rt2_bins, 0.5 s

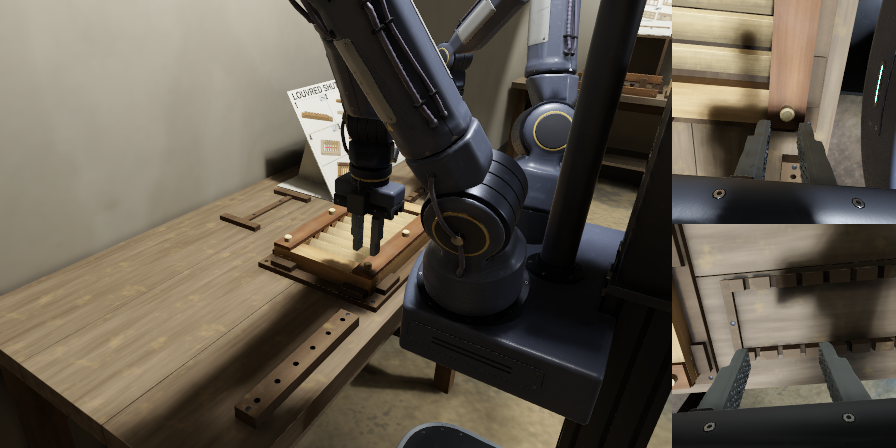R 325 -378 963, 0 0 -100, 0 -100 0, 60. L 264 103 923, 0 -1 -100, -100 0 0, 23. Base. Camera -97 773 1338, 48 -76 -44, -84 -55 2

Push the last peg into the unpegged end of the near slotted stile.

0 128 128 128 128 128 128 117 156 187 156 130 128 128 115 128 128 128
